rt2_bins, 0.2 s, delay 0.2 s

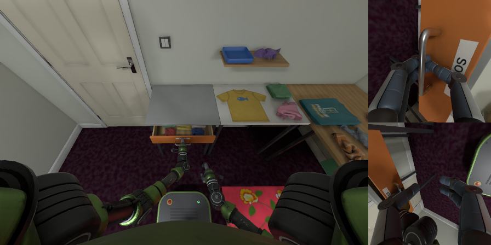R 312 -133 745, 52 14 -84, -85 -1 -53, 40, tips 0 -29 145, 12 28 146, -12 28 146. L 541 9 706, 78 1 -63, 63 0 78, 0, tips 0 1 141, 12 -7 146, -12 -4 145. Base. Head 0 55. Camera 101 -2 1613, 57 0 -82, 0 -100 0

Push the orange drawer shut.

0 128 128 128 128 128 128 174 128 128 128 128 128 128 128 128 128 142 128 128 128 128 128 254 128 128 128 128 128 128 128 128 128 128 128 128 128 128
